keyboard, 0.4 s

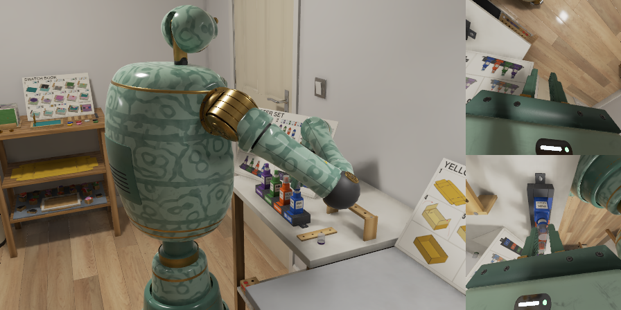R 195 558 1290, -20 94 29, -80 1 -59, 21. L -75 514 1732, 1 100 -1, -70 1 72, 24. Base. Camera 691, -1 33 94, 100 3 0

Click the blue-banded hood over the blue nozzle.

R> d1 f4 x21
